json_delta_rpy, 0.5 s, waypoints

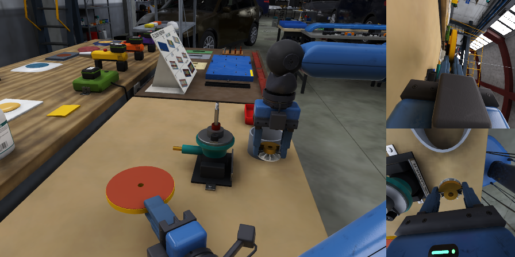R 376 -71 79, 0 1 -100, -97 -25 0, 55. L 523 230 95, 80 -59 0, 0 0 100, 10. Base. Camera 336 523 416, 34 -83 -44, -92 -39 1

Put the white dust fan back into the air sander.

{"right": {"position": {"x": 39.7, "y": 4.5, "z": 105.9}, "rotation": {"roll": -0.1, "pitch": 0.2, "yaw": 0.0}, "grip": 0.47}, "left": {"position": {"x": -0.2, "y": 0.0, "z": 0.4}, "rotation": {"roll": -0.1, "pitch": -0.1, "yaw": 0.0}, "grip": 0.00}, "base": {"forward": -0.1, "left": 0.0, "turn_left": 0.0}}
